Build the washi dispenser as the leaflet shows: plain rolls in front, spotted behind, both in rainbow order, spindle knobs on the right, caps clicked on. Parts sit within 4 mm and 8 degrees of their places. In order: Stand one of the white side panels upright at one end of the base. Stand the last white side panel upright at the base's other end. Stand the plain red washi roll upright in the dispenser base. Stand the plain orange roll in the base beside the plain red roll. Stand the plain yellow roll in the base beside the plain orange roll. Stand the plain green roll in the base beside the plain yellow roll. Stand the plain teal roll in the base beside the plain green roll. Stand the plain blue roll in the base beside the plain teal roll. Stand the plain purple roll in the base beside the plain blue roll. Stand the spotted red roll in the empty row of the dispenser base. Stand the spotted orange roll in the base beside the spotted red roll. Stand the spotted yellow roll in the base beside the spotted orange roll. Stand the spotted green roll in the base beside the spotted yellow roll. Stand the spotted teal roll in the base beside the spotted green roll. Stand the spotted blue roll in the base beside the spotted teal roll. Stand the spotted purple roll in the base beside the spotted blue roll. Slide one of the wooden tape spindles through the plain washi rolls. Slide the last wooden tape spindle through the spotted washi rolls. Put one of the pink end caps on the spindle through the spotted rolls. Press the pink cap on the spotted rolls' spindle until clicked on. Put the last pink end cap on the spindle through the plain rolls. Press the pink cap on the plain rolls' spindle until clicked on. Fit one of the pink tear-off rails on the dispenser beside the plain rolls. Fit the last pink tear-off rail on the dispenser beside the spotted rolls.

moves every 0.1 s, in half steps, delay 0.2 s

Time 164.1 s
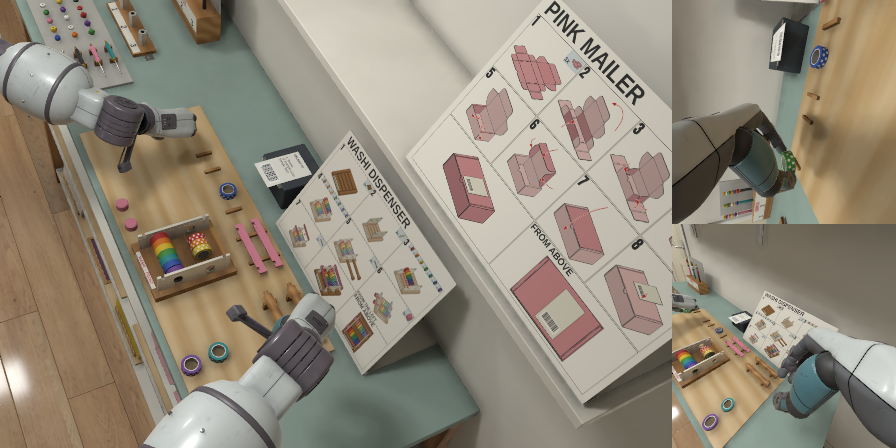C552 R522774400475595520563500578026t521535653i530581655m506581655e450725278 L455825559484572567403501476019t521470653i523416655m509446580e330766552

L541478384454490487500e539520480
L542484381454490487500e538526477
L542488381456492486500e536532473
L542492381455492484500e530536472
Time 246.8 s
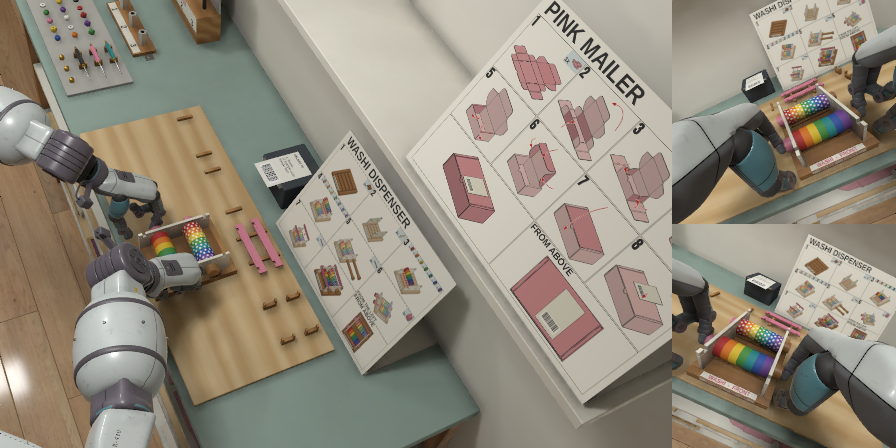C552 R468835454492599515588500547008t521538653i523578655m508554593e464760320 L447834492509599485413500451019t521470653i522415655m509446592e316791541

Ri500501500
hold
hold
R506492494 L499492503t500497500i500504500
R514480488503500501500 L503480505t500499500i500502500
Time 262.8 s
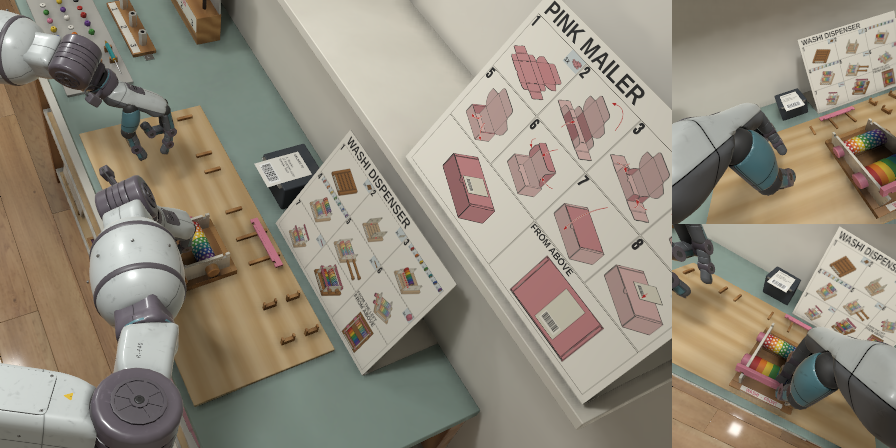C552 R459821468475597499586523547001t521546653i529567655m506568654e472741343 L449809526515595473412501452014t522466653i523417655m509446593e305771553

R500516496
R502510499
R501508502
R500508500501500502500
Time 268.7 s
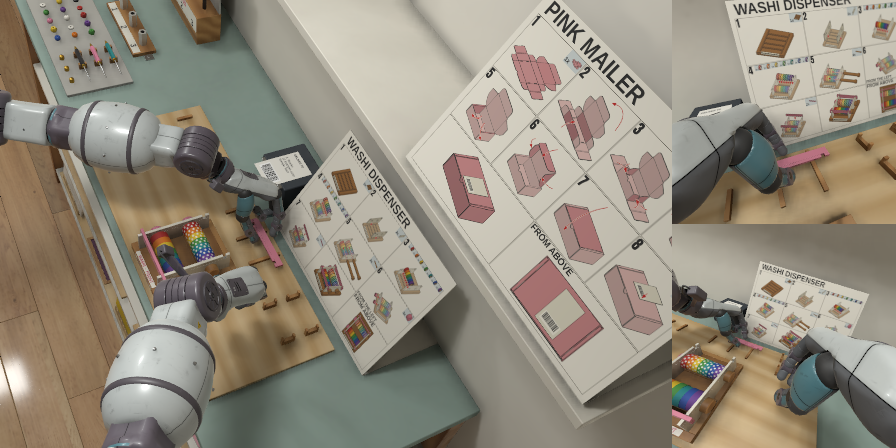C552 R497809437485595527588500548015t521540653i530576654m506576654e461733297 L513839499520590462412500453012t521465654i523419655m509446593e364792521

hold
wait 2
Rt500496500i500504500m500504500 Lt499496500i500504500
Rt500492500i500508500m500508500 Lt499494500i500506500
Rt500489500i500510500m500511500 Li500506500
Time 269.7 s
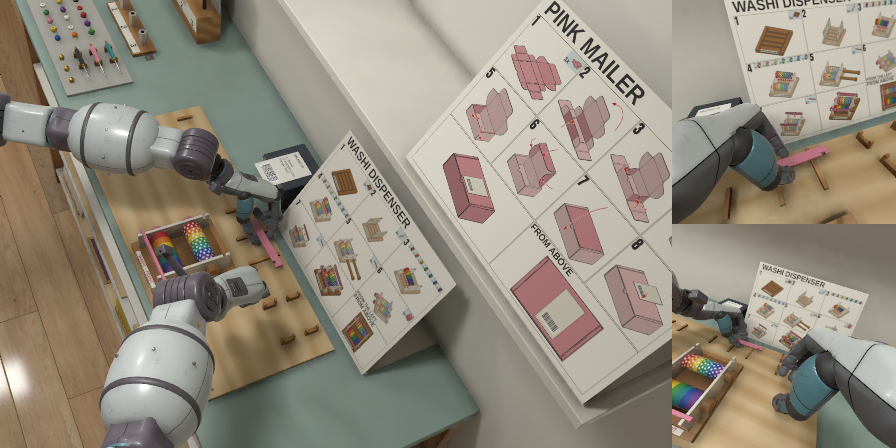C552 R497809437485595527588500548035t521530653i530586654m506586654e461733297 L513839499520590463412501453006t522462654i524425655m509446593e364793521

Lt501486496i502511496m500500496
Lt501482494i502515494
Lm500500496
L501502502t501482495m500500496
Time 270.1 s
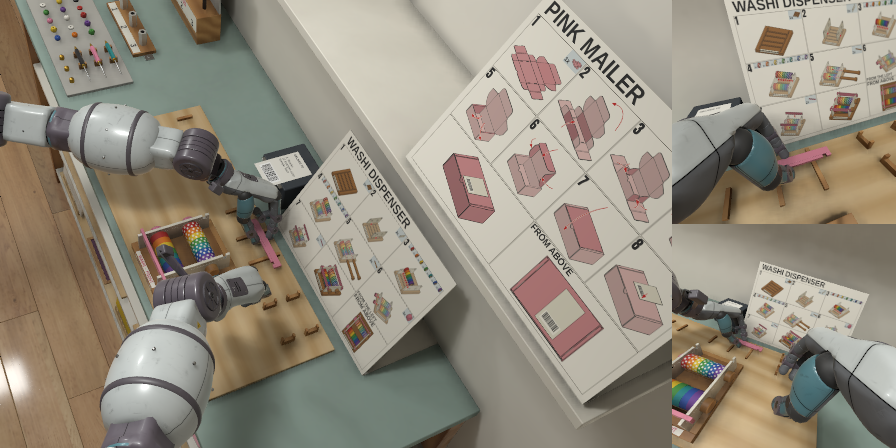C552 R497809437485595527588500548040t521528653i530588654m506588654e461733297 L513839499520590463412501453004t522461654i524428655m509446591e364793521

L501498502m500500496
L500488500m500500496
L500474500t501485496i502513496m500500496
L495456498503498494500t502491498i502509498m500500496e490488515
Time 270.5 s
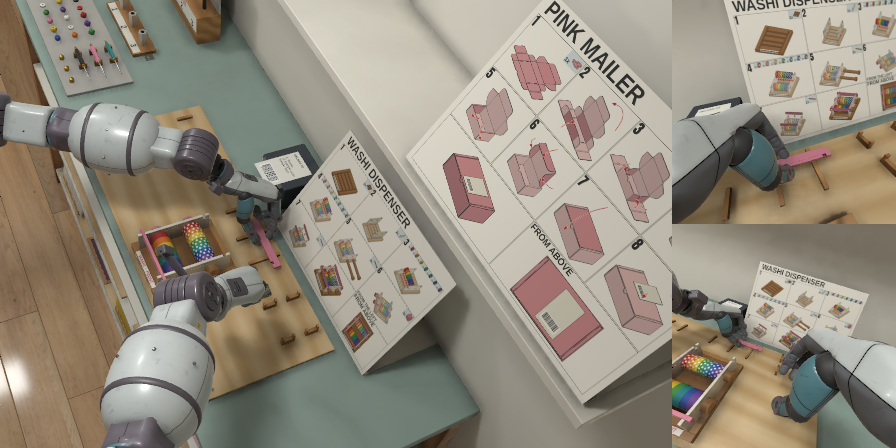C552 R497809437485595527588500548040t521528653i530588654m506588654e461733297 L513839499520590463412501453003t522460653i524427655m509446586e364793521

L486442496509496488500t502492498i501508498m500500496e475494521
L465436487516492480500m500499497e449514524
L440436478522490470500i501509497
L416438471527488462500t502490497i502511496m500499499
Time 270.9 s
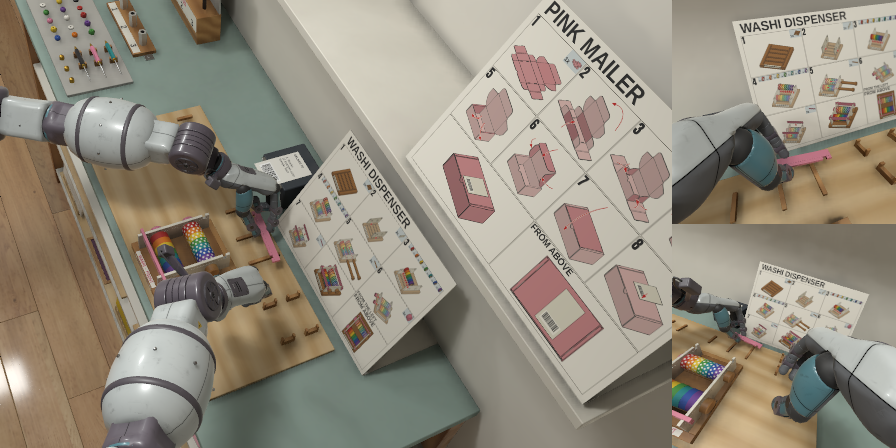C552 R497809437485595527588500548040t521528653i530588654m506588654e461732297 L512831499525591466413506452003t521460653i524427656m509446581e361791524

L397442463530488458500t502488497i502512496
L388454459529490457500t502486496i502513496
L386462460528490455500t502484496i502514496e371572469
R500500504497498502500 L397472463526490456500t503483495i503516494e379570455
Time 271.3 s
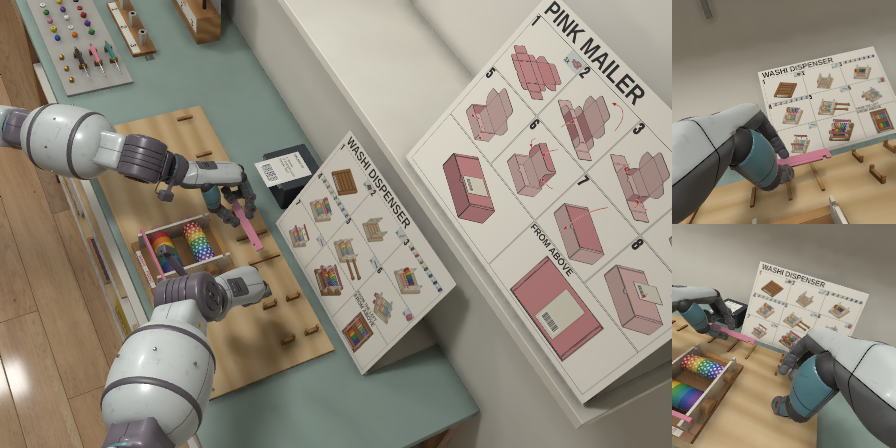C552 R497809437485595527588500548040t521528653i530588654m506588654e461732297 L497818495549586485422536449004t521460653i524427655m509444579e341802526

R499498514492494507500 L416482469526492456500e393570438
R499496539483490514500 L442492477521494463500e419562435
R499490572471484523500 L467500486516496475500e448544447
R491486603465480528500 L488502495510496485500e473526464
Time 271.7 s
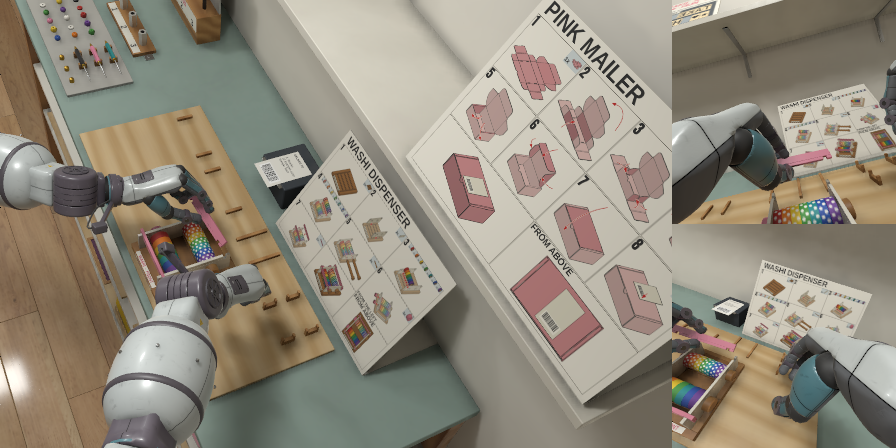C552 R496809438483595524587503549040t521528653i530588654m506588654e462731299 L477810488573568505441567454003t521460653i525427655m509444579e317816517

R485482622464480529500e544494675
R483480626463484528500e529534685 L499504503
R481484618464486527500e515534688
R482484608465486524500
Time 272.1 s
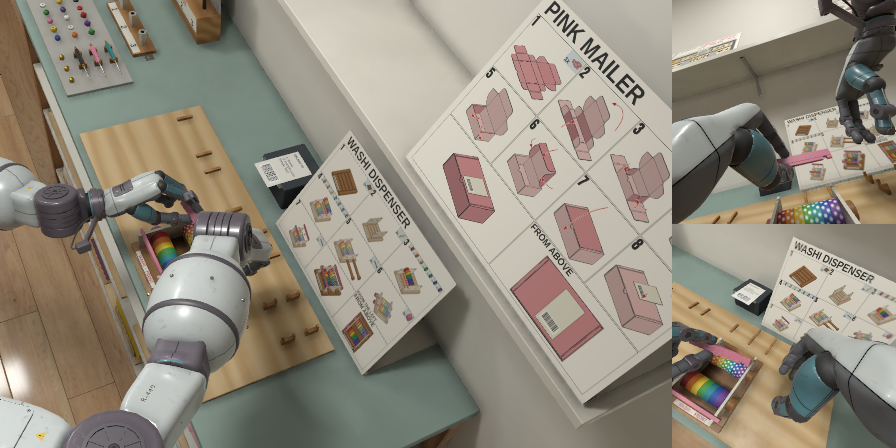C552 R494806455464593500577530556040t521528653i530588654m506588654e472726327 L473809487581558512451577458003t521460653i525427655m509444579e310822510

R480488596469488522500
R479492582473490517500
R481496556483494510500
R486498533
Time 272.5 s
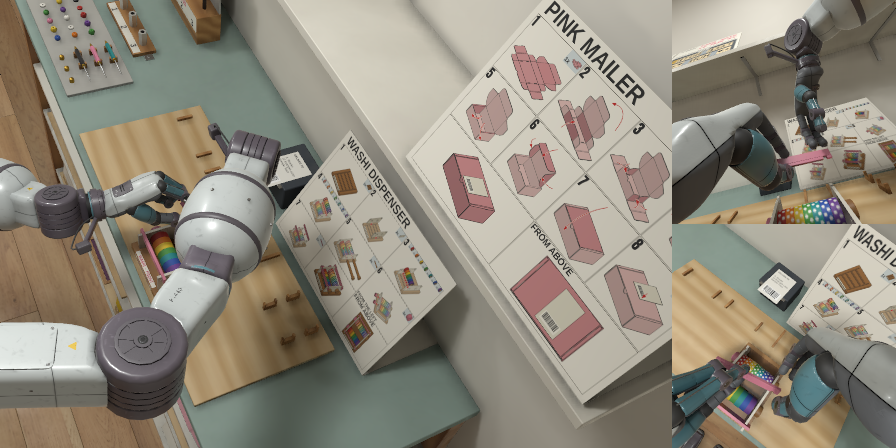C552 R489803477449582474564557552040t521528653i530588654m506588654e472731365 L473810487581558512451577458003t521460653i525427655m509444579e310822510

hold
R500500500500500500500
hold
hold
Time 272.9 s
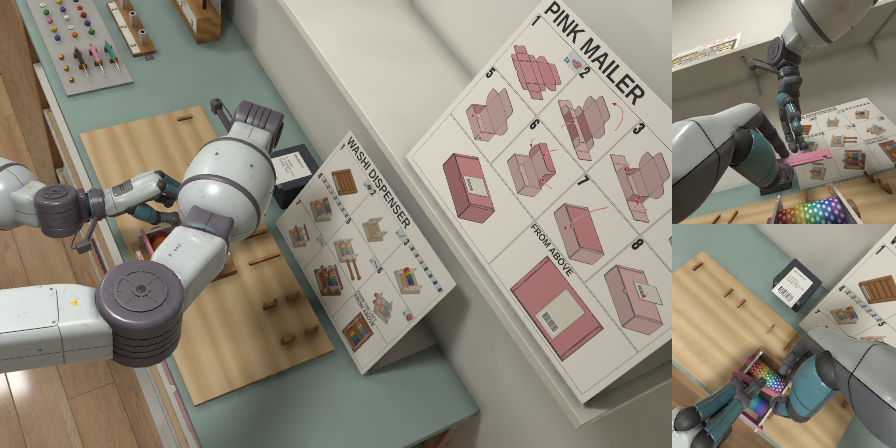C552 R486802485446577466559564549040t521528653i530588654m506588654e469731379 L473810487581558512451577458003t521460653i525427655m509444579e310822510

hold
hold
Lt504484495i502516495
hold
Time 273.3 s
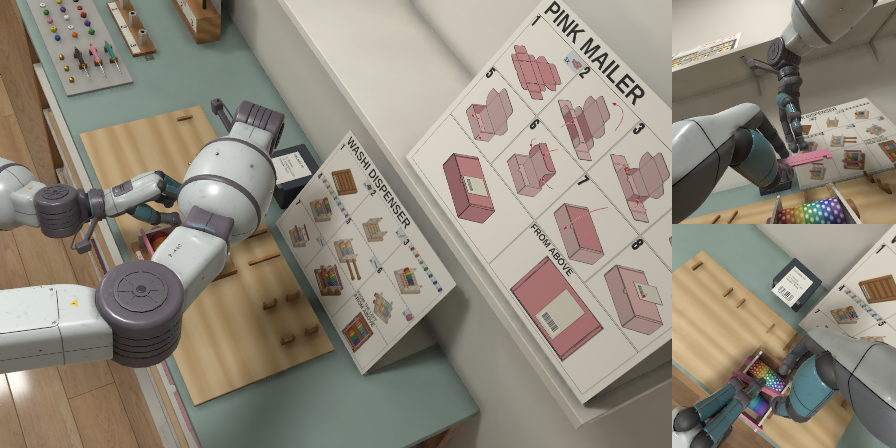C552 R486802485446577466559564549040t521528653i530588654m506588654e469731379 L473810487581558512451577458003t521460653i525427655m509444579e310822510

R499502498503500501500t500502500i500499500m500499500
R496510493505504502500t500505500i500496500m500496500
R491518489509506504500
R484528484510506506500t500504500i500496500m500496500e507518459
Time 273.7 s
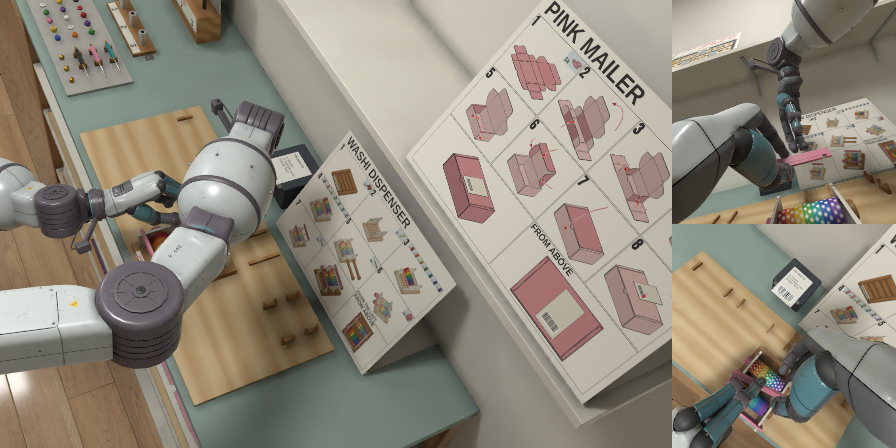C552 R486802485445577466559564550039t521528653i530588654m506588654e469731379 L473810487581558512451577458003t523459653i525427655m509444579e310822510

R479534482508506507500t500504500i500496500m500496500
R479530487505504504500i500496500m500496500
R485518494t500503500i500496500m500496500
R493506499t500503500i500496500m500496500
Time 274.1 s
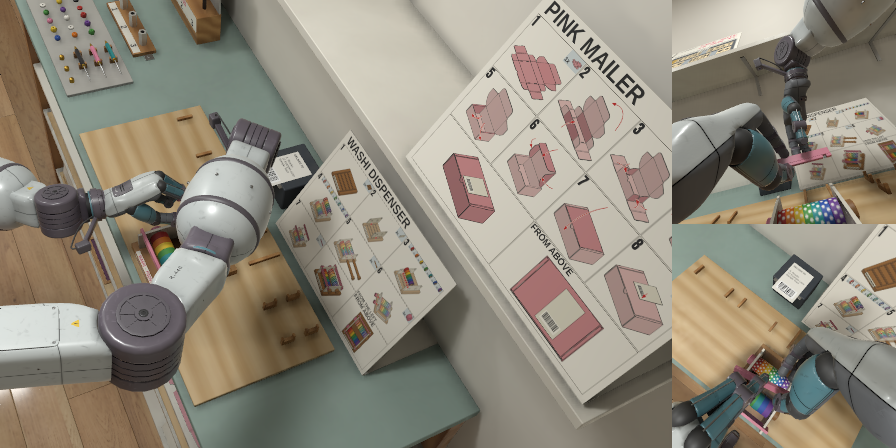C552 R483807482442577473559563551029t521534653i530583654m506583654e471735371 L473810487581558512451577458003t523459653i525427655m509444579e310822510

Rt500504500i500496500m500496500
Rt500504500i500496500m500496500
R502500499t500504500i500496500m500496500
Rt500504500i500496500m500496500
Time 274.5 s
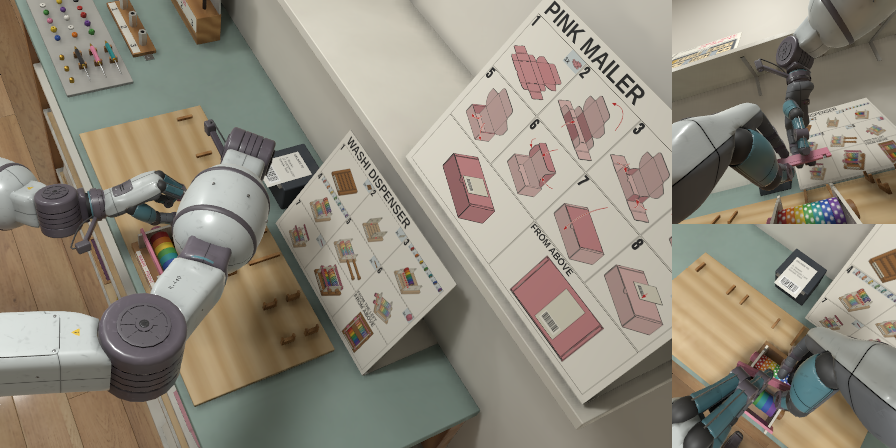C552 R481810481441577474559563551020t521538653i530578654m506578654e471736369 L473810487581558512451577458003t523459653i525427655m509444579e310822510

Rt500504500i500495500m500496500
Rt500504500i500495500m500496500
Rt500504500i500495500m500496500
Rt500504500i500495500m500496500
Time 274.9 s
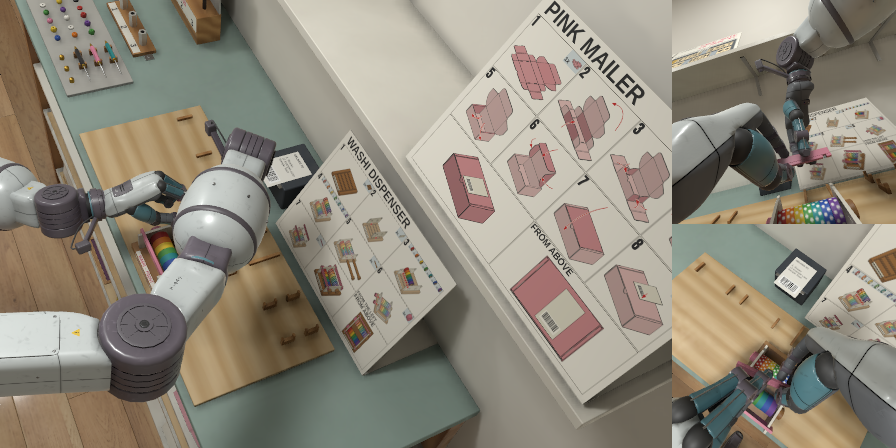C552 R481810481441576474559563551010t522543653i530573655m506573654e471736369 L473810487581558512451577458003t523459653i525427655m509444579e310822510

Rt500504500i500499500m500496500
Rt500499500m500495500
Rt500505498i500496498m500499499
Rt501512496i499491497m500498498
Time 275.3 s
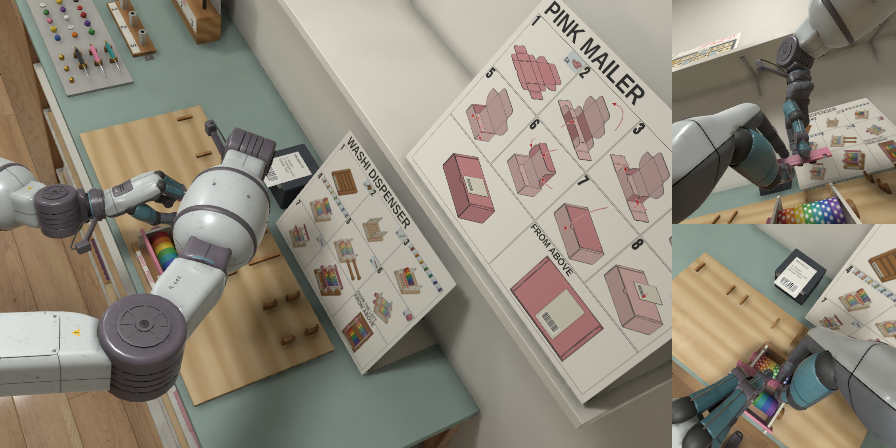C552 R481809481441576474559563551003t522545654i530569655m506569655e471736369 L473810487581558512451577458003t522459653i525427655m509444579e310822510

Rt502519494i499488496m500497498
Rt502518494i499488496m500496498
Rm500495498
hold
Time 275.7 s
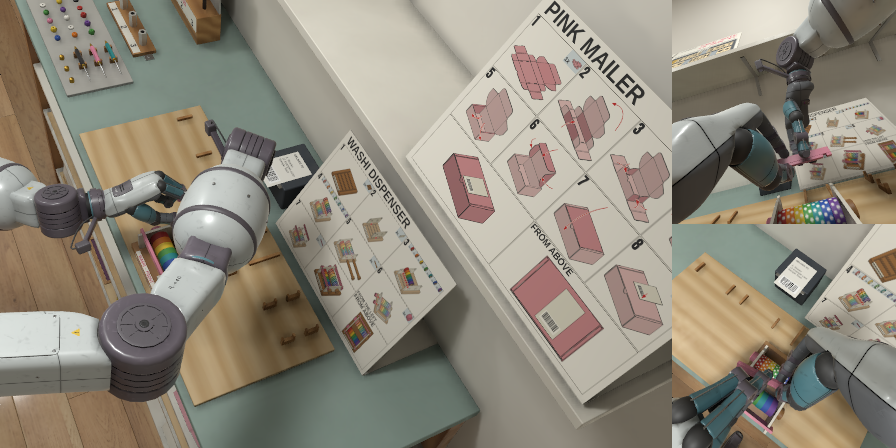C552 R481810481441576474559563551001t522547653i530568655m506568654e471736370 L473810487581558512451577458003t523459653i525427655m509444579e310822510

hold
Lt502489497i501512496
Lt500497499i500503499
Lt500501500i500499500
hold
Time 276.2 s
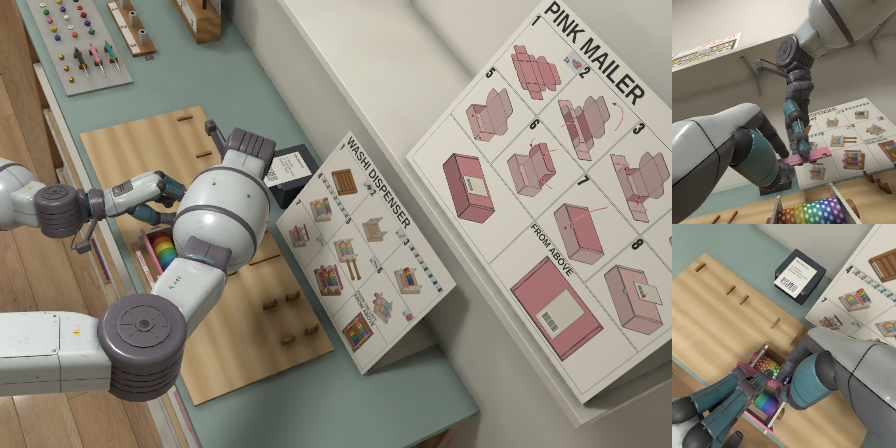C552 R481809481441577474559563551001t522547653i530568655m506568654e471736370 L473810487581558512451577458004t523460653i524427655m509444579e310822510

Li500499500
Lt500501500i500499500
Lt500503500i500497500
Lt500507500i499492500m500500502
Lm500500505
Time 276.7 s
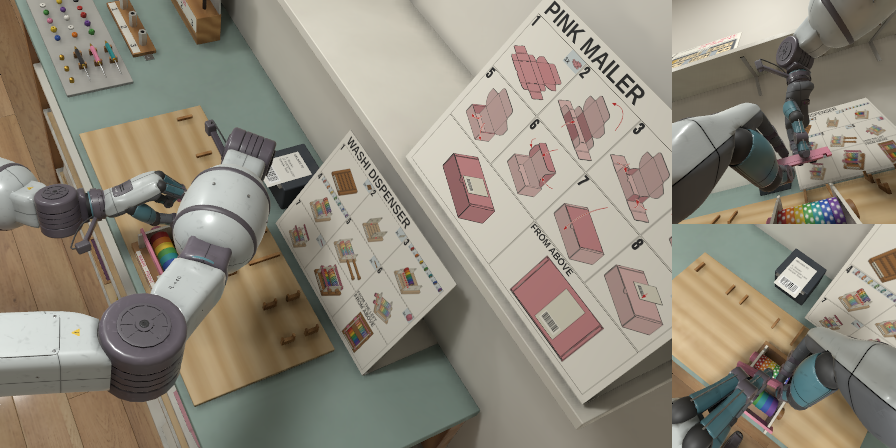C552 R481810481441576474559563551001t522547653i530568655m506568654e471736370 L473810487581558512451577458007t522462653i524424655m509444579e310822510

Lt499503500i499496500m500501505
Lt499499500m500501509
hold
Lm500499505
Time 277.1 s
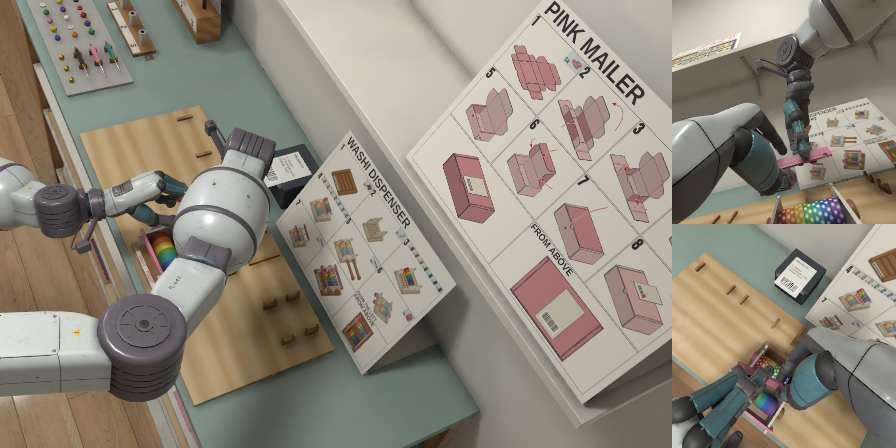C552 R481810481441576474559563551001t521547653i530568655m506568654e471736369 L473810487581558512451577458016t522468653i523417655m509445584e310822510

Lm500500503
Lm500500503
L493496499
L486490499
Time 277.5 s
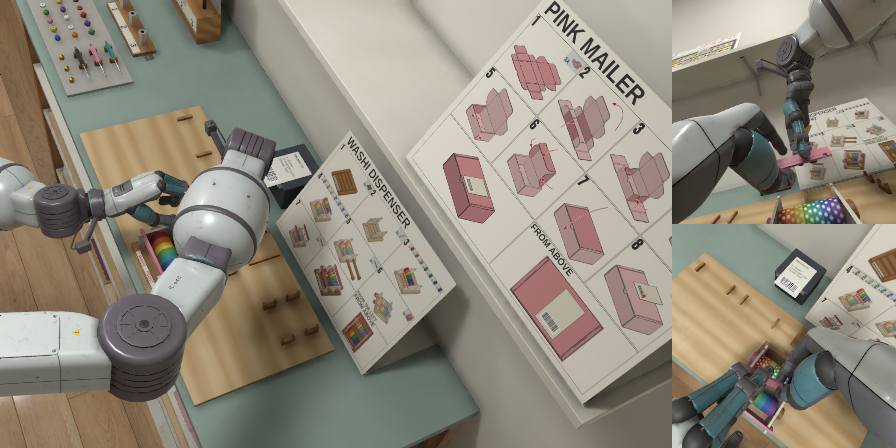C552 R481810481441576474559563551001t521547653i530568655m506568654e471736369 L473810487581558512451577458014t521466654i523417655m509445591e310822510

L476482502497502506500
R500500500502500499500 L467478511493502513500
R500502500503502494500 L467482535488504527500
R503506501507506487500 L465492561484506541500e496404612
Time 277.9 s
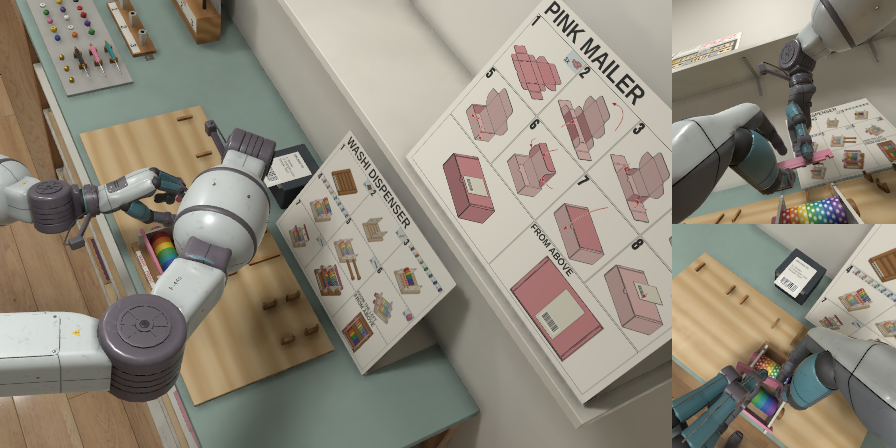C552 R481810481441577474559563551001t521547653i530568655m506568654e471736370 L469807487579560510449575458014t521466654i523418655m509445592e308821512

R511512503514510476500 L462498588479508548500e491376628
R518522504519514469500 L456504607478508551500e480364621
R522528506523516462500 L455504616476508552500e476362605
R522530506523516462500t501517494m501495497 L457502616475506550500e479368587
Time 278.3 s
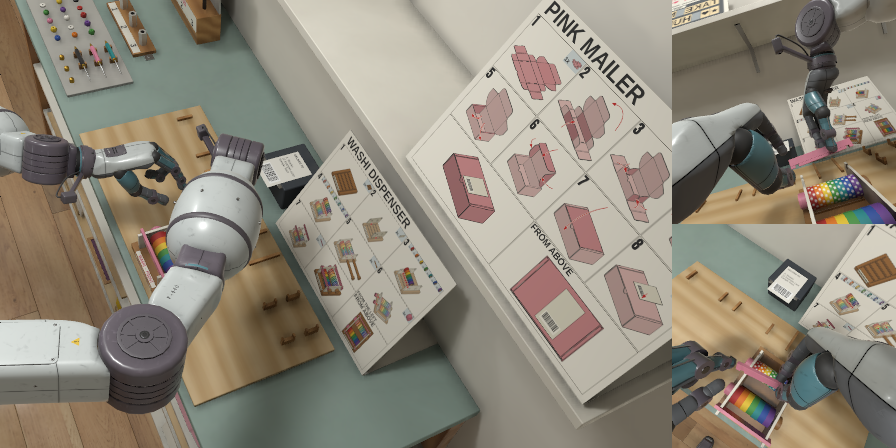C552 R483812482450585483569551552001t521547653i530568655m506568654e472736365 L461807500560580499429552452014t521466654i523418655m509445592e306804531

R516532505520512466500 L463506603474506549500
R508530502515510473500 L472504582475508546500
R505524502509506484500e500506488 L485500552480506534500
R502518499 L494498526488504523500
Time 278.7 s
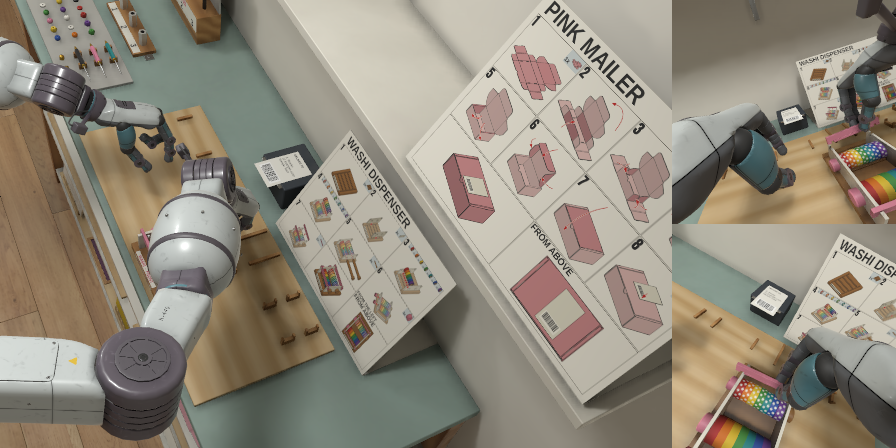C552 R488818484471596500583525550001t521547653i530568655m506568654e473737357 L451809521529594482415517450014t521466653i523418655m509445592e302778549

R500508500 L497502506493502513500
hold
hold
hold
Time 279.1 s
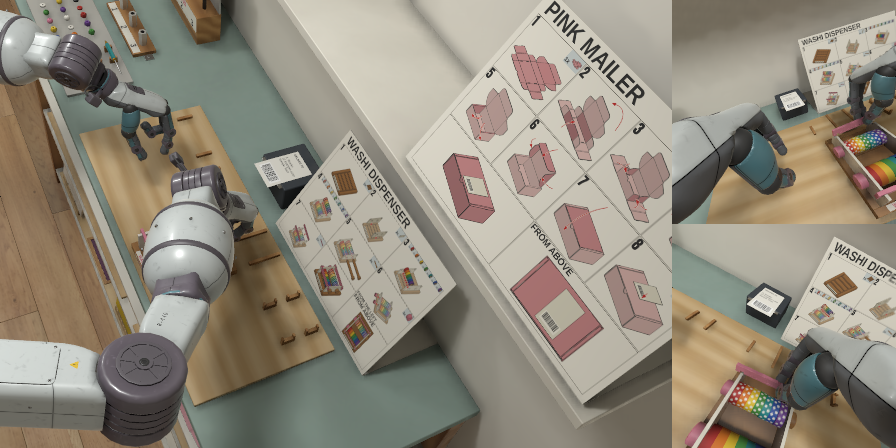C552 R489822484476597503585520549001t521547653i530568655m506568654e473738355 L449809526515595473412500452014t521466653i523418655m509445592e305772553

hold
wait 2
R499508498502504503500
R501516497503506505500
R501518497
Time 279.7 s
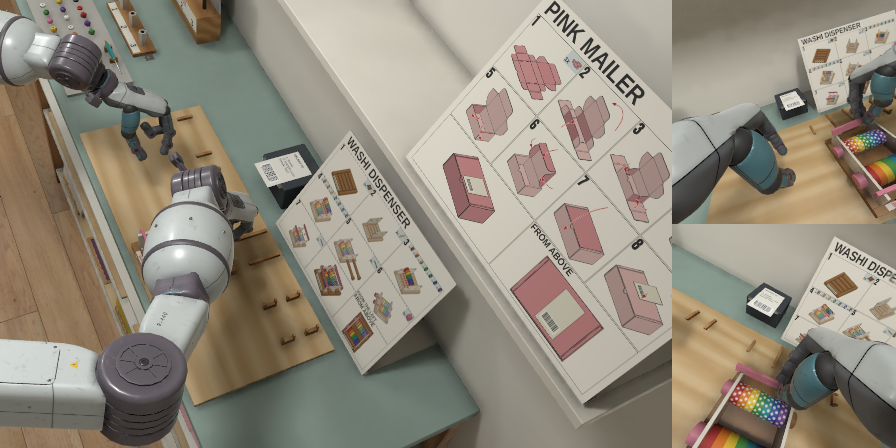C552 R488822484476597503585520549001t521547653i530568655m506568654e472738355 L449809526515595473412500452014t521466653i523418655m509445592e305772552

R500512500
R500512500
R500512500
R500508500
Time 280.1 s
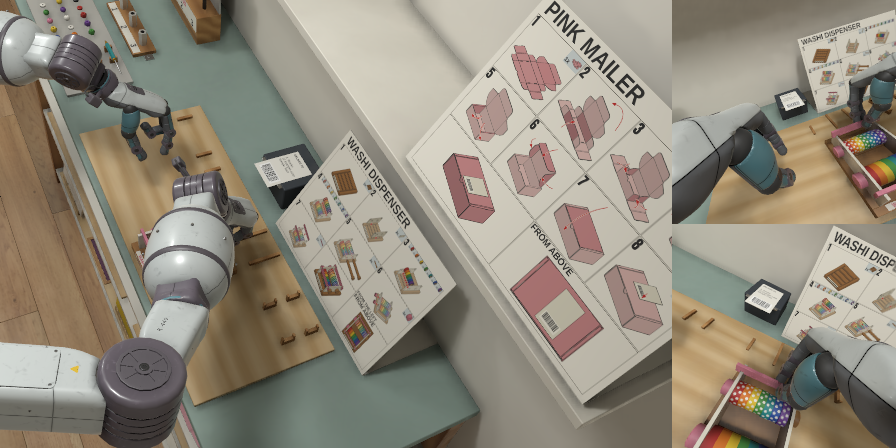C552 R488825484474596505586521547001t521547653i530568655m506568654e472741355 L449809526515595473412500452014t521466653i523418655m509445592e305772552

R501504502502500499500
R503504501503500496500
R503504501505500493500
R499506498510500481500
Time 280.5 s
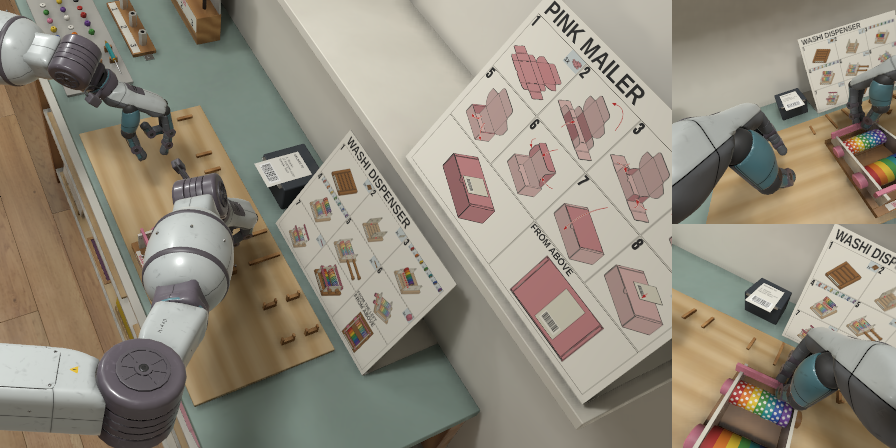C552 R488826484474596506586520547001t521547653i530568655m506568654e472742355 L449809526515595473412500452014t521466653i523418655m509445592e305772552

R493506495515500473500e498510471
R490506494515500473500e497512474
R493506495512500480500
R495508498506500490500
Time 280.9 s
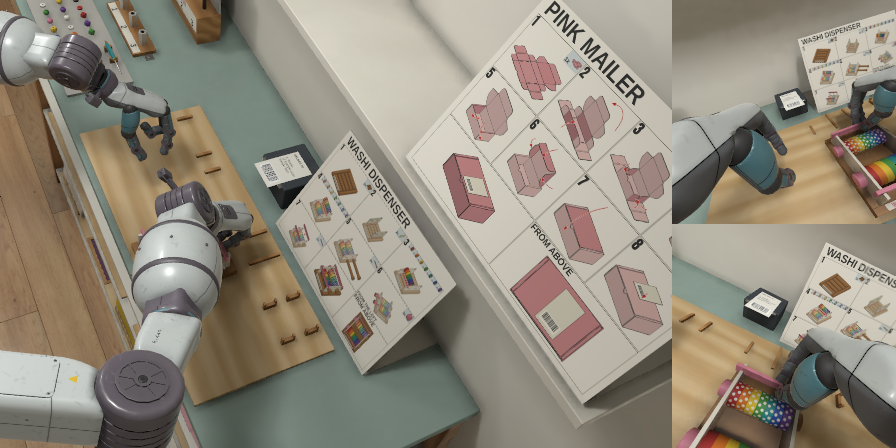C552 R488827484488598513588505548001t521547653i530568655m506568654e472743351 L449809526515595473412500452014t521466653i523418655m509445592e305772552

R500506500 L501500502
R500504500
hold
hold
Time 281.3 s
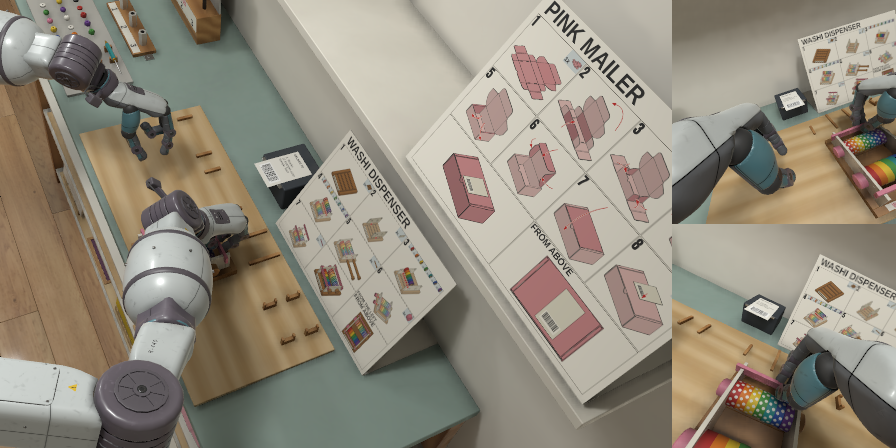C552 R488828484494598517588497548001t521547653i530568655m506568654e471746349 L449809526515595473412500452014t521466653i523418655m509445592e305771552

R500502500
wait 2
R500500500t501508497i500494498m500497499
Rt501500500i500499500m500499500
Rt500499500i500501500m500501500
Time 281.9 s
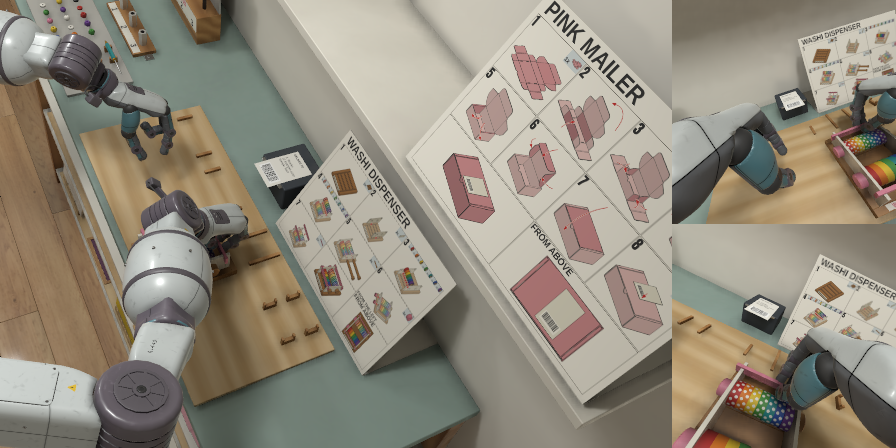C552 R488828484494598517588497548001t521547653i530568655m506568654e471746349 L449809526515595473412500452014t521466653i523418655m509445592e305771552

hold
Rt500500499i500501500m500501500
R500498500t500499500i500501500m500502500
R500494500t500495500i500505500m500505500
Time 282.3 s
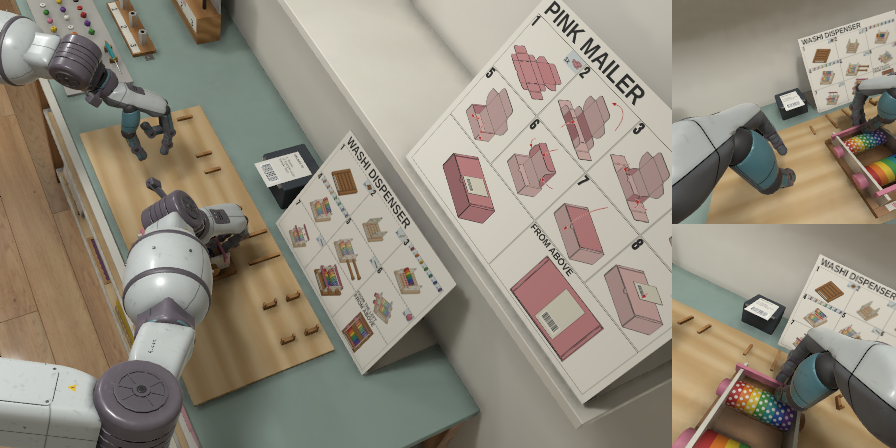C552 R488828484494598517588497548004t521545653i530570655m506570654e471746349 L449809526515595473412500452014t521466653i523418655m509445592e305771552

R500488500t500494500i500508499m500506500
R500474500i500505499m500504500
R500464500t500499500i500502500
R500464500e505476497
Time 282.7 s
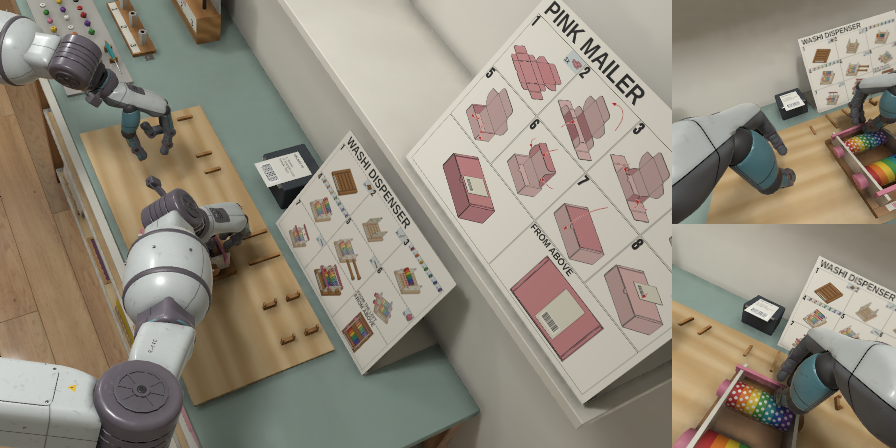C552 R488827484494598517588497548014t521541653i530575654m506575654e471745348 L449809526515595473412500452014t521466653i523418655m509445592e305771552

R500476500500500500500
R500488500
hold
R500500500
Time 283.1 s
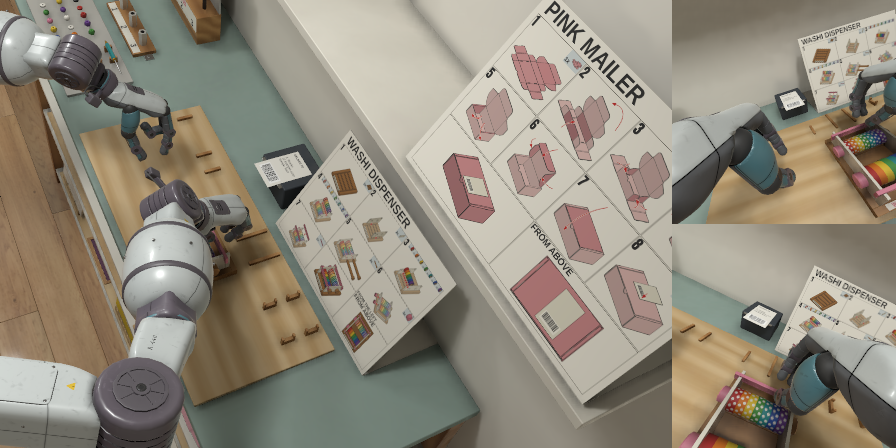C552 R488820484494598517588497548015t521540653i530576655m506576654e472741348 L449809526515595473412500452014t521466653i523418655m509445592e305772552

hold
R500498500t500498500i500502500m500502500
R502492495t500494500i500505500m500506500
R507482484t500491500i500509500m500509500
R514468463t500489500i500510500m500510500
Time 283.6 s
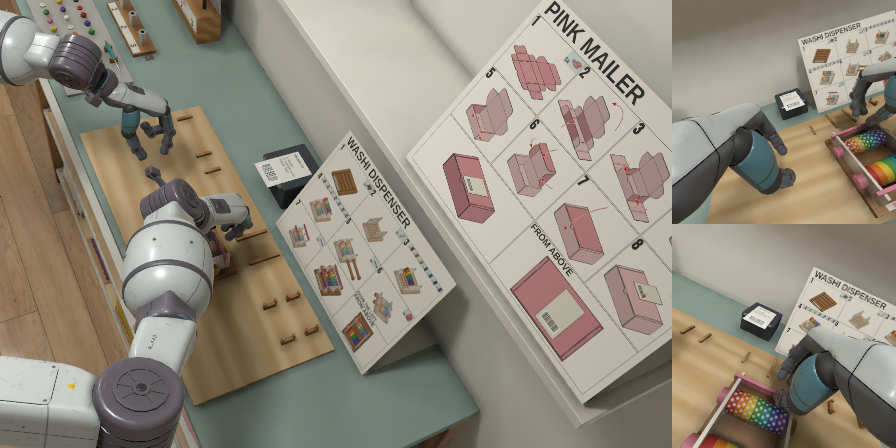C552 R488820484494598517588497548017t521539653i530577655m506577654e472741347 L449809526515595473412500452014t521466653i523418655m509445592e305772553

R518460442503500501500t500489500i500511500m500511500e499472436
R519462419505500504500t500489500i500511500m500511500e494474410
R516472404507500508500t500492500i500508500e488480395
R514484394508500510500e481488383
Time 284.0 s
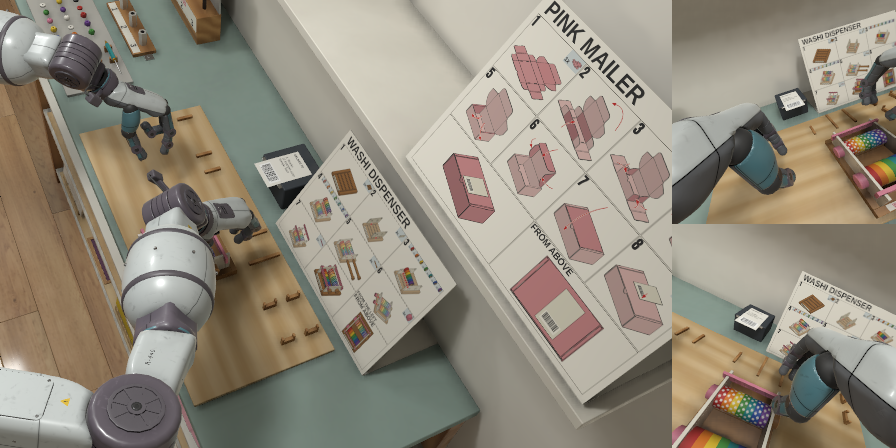C552 R491813475494598518588496548042t521527653i530590655m506590654e472738340 L449809526515595473412500452014t521466653i523418655m509445592e305772552

R513484392509500509500e473488380
R513484395508500507500e468488388
R511484405508500507500e465486396
R506494428504498507500
